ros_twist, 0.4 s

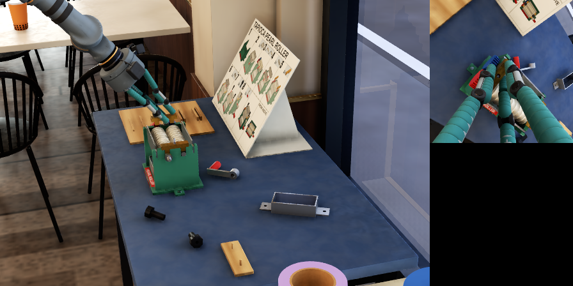R 586 183 148, 60 1 -80, 80 0 60, 20. Base. Camera 317 -1519 880, 21 88 -43, 97 -24 -4

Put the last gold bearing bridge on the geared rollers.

twist: {linear: {x: -0.002, y: 0.000, z: -0.024}, angular: {x: 0.00, y: 0.00, z: 0.00}}
gripper: {position: 0.015}
cmd_vel: {linear: {x: 0.000, y: 0.000}, angular: {z: 0.000}}
